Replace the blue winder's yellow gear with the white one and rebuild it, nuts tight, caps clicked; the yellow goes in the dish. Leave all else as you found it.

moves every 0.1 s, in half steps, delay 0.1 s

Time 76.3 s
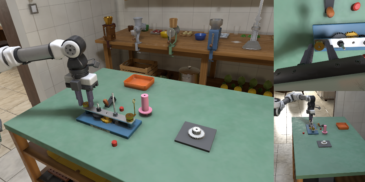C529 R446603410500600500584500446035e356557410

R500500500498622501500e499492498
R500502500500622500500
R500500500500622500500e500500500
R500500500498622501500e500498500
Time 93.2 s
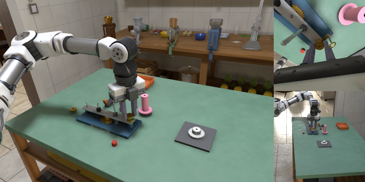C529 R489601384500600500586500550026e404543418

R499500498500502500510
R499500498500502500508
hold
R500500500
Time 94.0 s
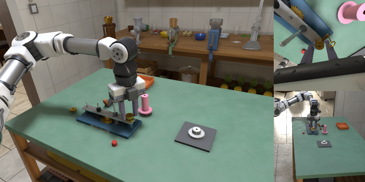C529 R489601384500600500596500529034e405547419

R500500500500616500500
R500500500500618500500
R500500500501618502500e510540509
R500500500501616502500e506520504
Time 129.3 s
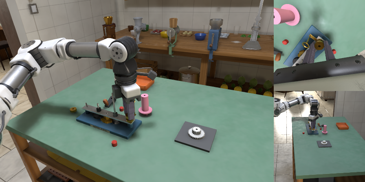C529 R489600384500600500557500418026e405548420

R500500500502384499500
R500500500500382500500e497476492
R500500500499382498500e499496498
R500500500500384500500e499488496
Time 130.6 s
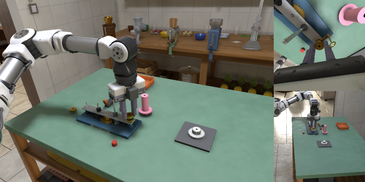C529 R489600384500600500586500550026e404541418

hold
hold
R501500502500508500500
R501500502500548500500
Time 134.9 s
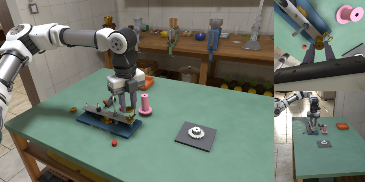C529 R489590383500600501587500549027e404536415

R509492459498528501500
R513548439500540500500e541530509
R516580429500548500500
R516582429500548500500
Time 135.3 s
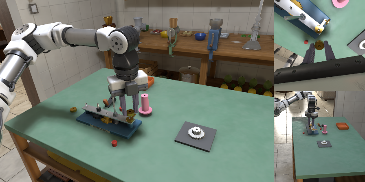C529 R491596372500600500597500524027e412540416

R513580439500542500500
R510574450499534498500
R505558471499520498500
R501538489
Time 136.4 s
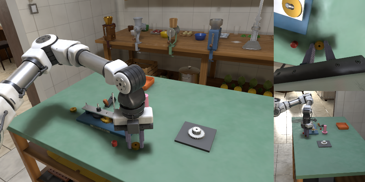C529 R493613361500600500600500499027e421547417

hold
hold
hold
R499486504500502500500
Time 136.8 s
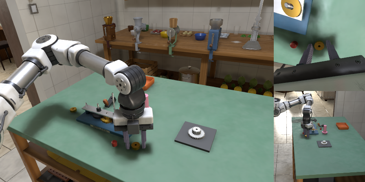C529 R493614361500600500600500499039e421547417

R498460511500506500500
R493440530500520500500e472492503
R488432557500538500500
R484434577499550503500
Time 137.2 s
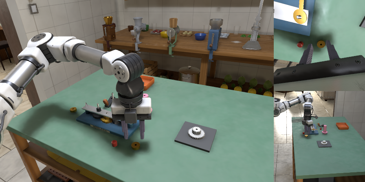C529 R492603368501600500599500484039e415546418

R484440588499558503500
R486468575500552500500
R490508550500534500500
R494526525501518502500
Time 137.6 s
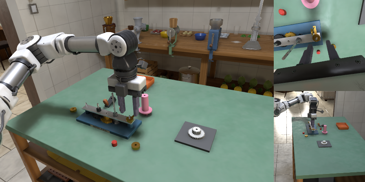C529 R489596383500600500588500452039e406549420

R499518509
hold
hold
hold
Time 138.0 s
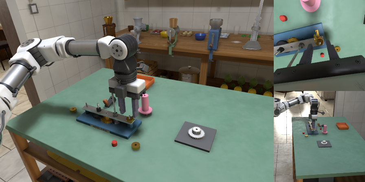C529 R489598384499600500586500449039e406550420

R502514499501500497496
R502526499
R500528500500500500500
R500522500
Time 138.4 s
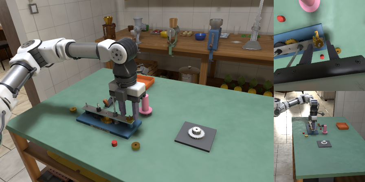C529 R489602384500600500586500449039e406552421

R500512500
R500504500
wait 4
R500500500500500500465
hold
hold
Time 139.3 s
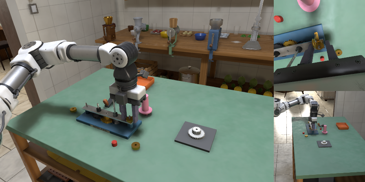C529 R489604384500600500586500449035e406553421

hold
hold
hold
R500492500
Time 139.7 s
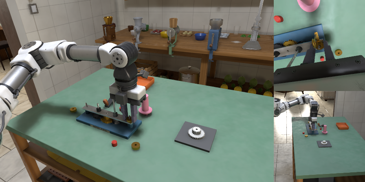C529 R489604384500600500586500449025e406553421

R500476500e502496499
R504454499
R507432496
R525448485
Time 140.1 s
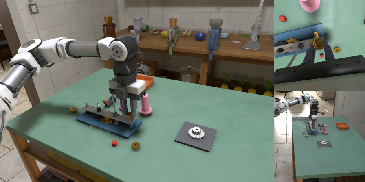C529 R490595384500600500586500449025e407549420

R548500473
R562548466
R562570466
R549574470
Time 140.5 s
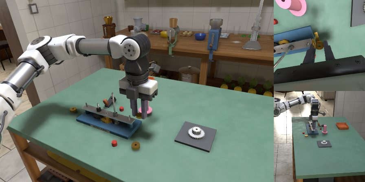C529 R501601377499600500586501449025e420550418

R537572479499498498500
R525560487e529532498
R511544494e513528502
R501524497
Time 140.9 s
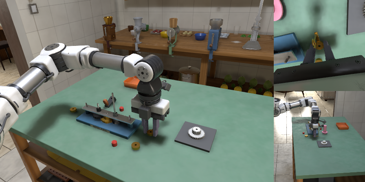C529 R506614374500600500586500450025e426556418

hold
R500502500
hold
hold
R500502500500500500519
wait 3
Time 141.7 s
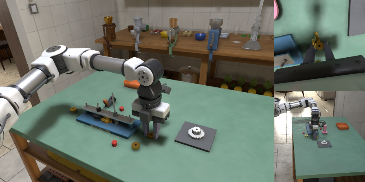C529 R506615374500600500586500450025e426557418

hold
hold
hold
hold
R497486503502504499500
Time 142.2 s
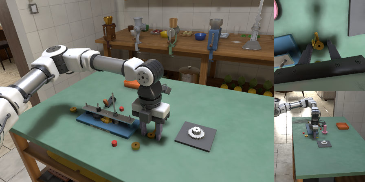C529 R506615374500600500586500450044e426557418

R491458505500508500500
R480430511500522500500
R465412521500542500500
R443422532501566502500
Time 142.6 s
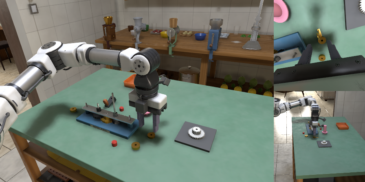C529 R502602376501600500577500436044e421551418

R421450546501590502500
R409476555499606503500e393504516
R403488557499612503500e390518512
R401494555501614502500e398544510
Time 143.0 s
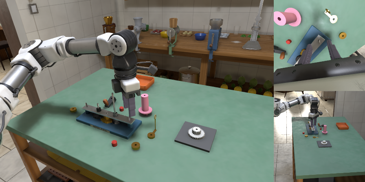C529 R484595387500600500515500401044e401552421

R401498555498616501500e400558505
R421512546499594503500e413540498
R452534527501556502500e440506491
R480538511501526502500e463486491
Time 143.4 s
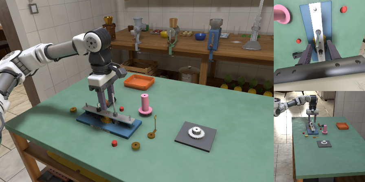C529 R468597396500600500452500412044e383560421

R495522504e484486495
hold
hold
hold
R503512501500500500496e492484496
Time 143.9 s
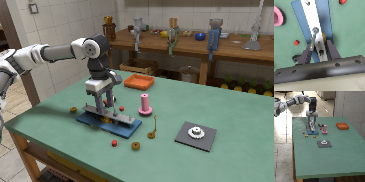C529 R467600397500600500449500414044e381558420

R503524501e491472492
R501526502e494486496
R500520500e498504501
R500512500e498504501
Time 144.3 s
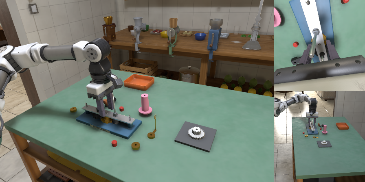C529 R468604397500600500449500414040e380556419

hold
hold
R500500500
R500500500500500500460
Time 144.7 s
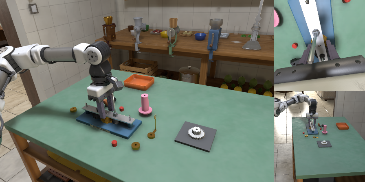C529 R468605397500600500449500414040e380556419

hold
hold
hold
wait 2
R500498500
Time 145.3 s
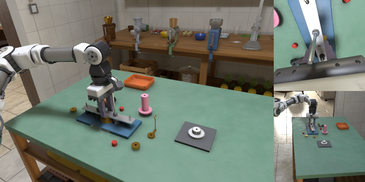C529 R468605397500600500449500414029e380556419

R500482500
R500460500
R500428500
R500404500
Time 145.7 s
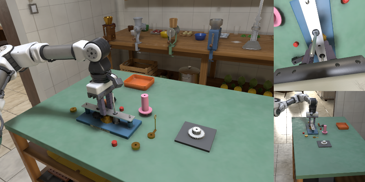C529 R467600397500600500449500414029e380552419

R499392498
R501396502
R510424518
R521462537
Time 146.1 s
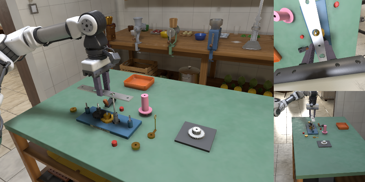C529 R468578398500600500449500414029e382542416

R536508562
R546538579
R551550586
R551550588
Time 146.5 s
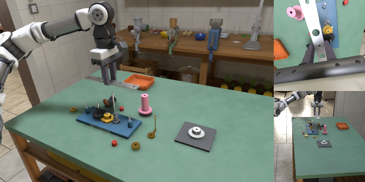C529 R476580411500600499449499414029e389545418

R548552585
R547560581
R538578567502498499500
R530592551
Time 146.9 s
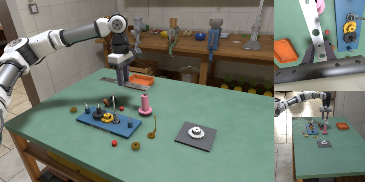C529 R486592428500600499449499414029e398552421

R521598537
R515592526
R509570514
R504544505
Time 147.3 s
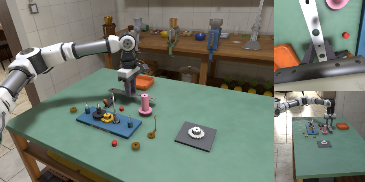C529 R490612435500600500449500414029e401561423

R500520500
hold
hold
R499504498500500500512
hold
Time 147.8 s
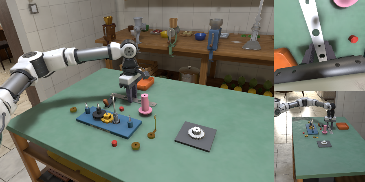C529 R491615436500600500449500414029e400562423

hold
hold
hold
hold
R497488497
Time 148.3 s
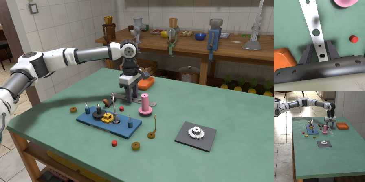C529 R491615436501600500449501414041e400562423

R494462494
R480438479
R462432456e460474495
R442440437
